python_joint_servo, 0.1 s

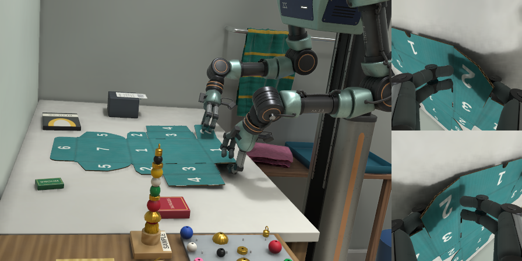R joints -28 5 113 36 -72 -89, 313 -137 831, 22 51 -83, 3 85 53, 26, tips 0 -30 130, 12 13 131, -12 13 131. L joints -25 6 111 38 -74 -92, 322 139 831, 19 -52 -83, 3 85 -53, 26, tips 0 30 130, 12 -13 131, -12 -13 131. Torso joints 831. Base. Camera 759 1385 1270, -25 -93 -27, -97 23 11
right.servo_j([-0.483, 0.083, 1.967, 0.633, -1.253, -1.562])
right.gripper.move(0.026)
right.move_thumb(0.000, -0.030, 0.130)
right.move_index(0.012, 0.013, 0.131)
right.move_middle(-0.012, 0.013, 0.131)
left.servo_j([-0.433, 0.103, 1.932, 0.662, -1.293, -1.606])
left.gripper.move(0.026)
left.move_thumb(0.000, 0.030, 0.130)
left.move_index(0.012, -0.013, 0.131)
left.move_middle(-0.012, -0.013, 0.131)
torso.move(0.831)
base.move(0.000, 0.000, 0.000)

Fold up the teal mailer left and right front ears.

right.gripper.move(0.025)
right.move_thumb(0.000, -0.034, 0.131)
right.move_index(0.012, 0.008, 0.131)
right.move_middle(-0.012, 0.008, 0.131)
left.gripper.move(0.025)
left.move_thumb(0.000, 0.034, 0.132)
left.move_index(0.012, -0.008, 0.131)
left.move_middle(-0.012, -0.008, 0.131)
